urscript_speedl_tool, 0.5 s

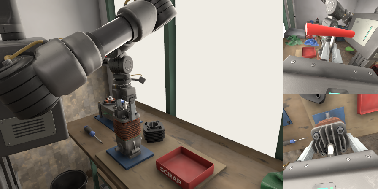R -89 354 797, 0 100 0, 60 0 -80, 92. L -152 173 1002, 25 0 -97, -97 0 -25, 9. Base. Camera 565, -2 32 95, 100 6 0

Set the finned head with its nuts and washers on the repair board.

speedl(in_tool([0.001, 0.001, -0.036, 0.00, 0.00, 0.00]), a=5) # right
rq_move(65) # right
speedl(in_tool([0.000, 0.000, 0.000, 0.00, 0.00, 0.00]), a=5) # left
rq_move(245) # left
set_base([0.000, 0.000, 0.000])
